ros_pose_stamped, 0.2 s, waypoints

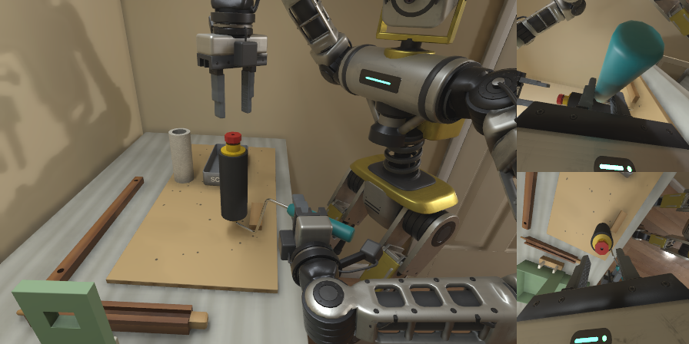R 457 10 301, 0 0 -100, -96 -27 0, 47. L 376 134 141, -34 -94 1, -1 0 -100, 25. Base. Camera 622 490 448, -37 -80 -48, -92 40 4
right_pose: {position: {x: 0.4569, y: 0.0099, z: 0.3007}, orientation: {x: 0.797, y: -0.604, z: 0.001, w: 0.000}}
right_gripper: {position: 0.0474}
left_pose: {position: {x: 0.3761, y: 0.1336, z: 0.1411}, orientation: {x: -0.120, y: -0.695, z: 0.697, w: 0.128}}
left_gripper: {position: 0.0253}
base: {forward: 0.0000, left: 0.0000, turn_left: 0.000}

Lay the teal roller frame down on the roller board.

right_pose: {position: {x: 0.4580, y: 0.0103, z: 0.2843}, orientation: {x: 0.796, y: -0.605, z: 0.001, w: 0.001}}
left_pose: {position: {x: 0.3760, y: 0.1335, z: 0.1420}, orientation: {x: -0.122, y: -0.693, z: 0.700, w: 0.126}}
left_gripper: {position: 0.0003}
base: {forward: -0.0001, left: 0.0001, turn_left: 0.000}
